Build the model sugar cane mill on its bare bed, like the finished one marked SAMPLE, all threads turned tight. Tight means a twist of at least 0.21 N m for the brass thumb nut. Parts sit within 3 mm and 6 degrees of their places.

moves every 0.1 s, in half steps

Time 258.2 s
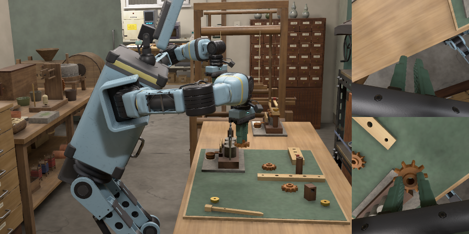C514 R554628661501600500432500427023e511573596 L545607799500600499425500434014e489565851

R487476595500516500500
R487480595502516501500e540476564
R486480596502518501500e539474571
R486482596500518500500e537478574
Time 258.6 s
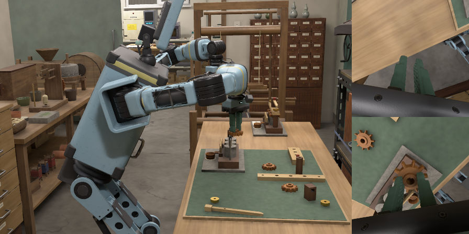C514 R551623682500600500423500436023e521568611 L545607799500600500425499434014e489565851

R487496592501516498500e532484573
R490514579501514498500e527498563
R494528547
R497536519500504500500
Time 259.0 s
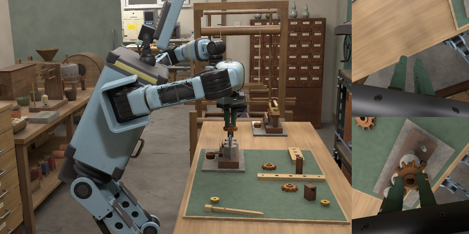C514 R548625699500600500417500444023e527567624 L545607799500600499425499434014e489565851

R500522503
R500508500
hold
hold
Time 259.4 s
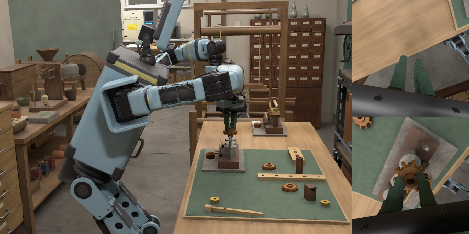C514 R548628700500600500417500445023e527568625 L545606799500600499425500434014e489565851

R501506498
R501512498502498501500
R501516498
R500520500500500500500
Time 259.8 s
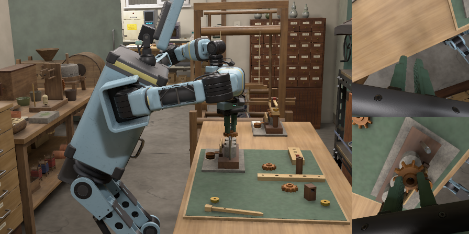C514 R549631699500600501417500444023e528570624 L545606799500600499425500434014e489565851

R499536502
R500550500
R501546498
R500534500
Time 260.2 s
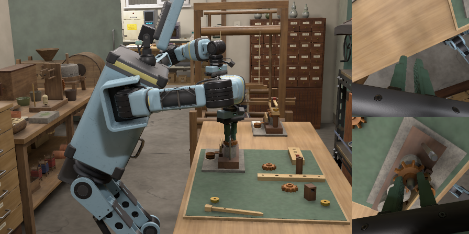C514 R549640699500600501417500444023e529575625 L545607799500600499425499434014e489565851

R498516499
R500504500
hold
hold
R500502500500500500513
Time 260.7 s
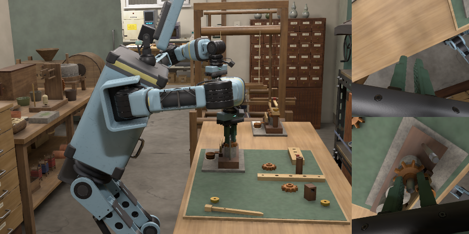C514 R548641699500600501417500444023e529576625 L545606799500600499425500434014e489565851

hold
hold
hold
R500488500
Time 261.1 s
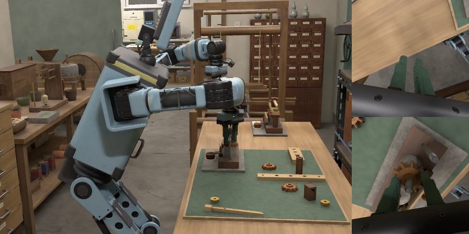C514 R548641699500600501417500444036e529576625 L545606799500600499425500434014e489565851

R500464500
R503440497e493462496
R504420493
R517428475500502500500
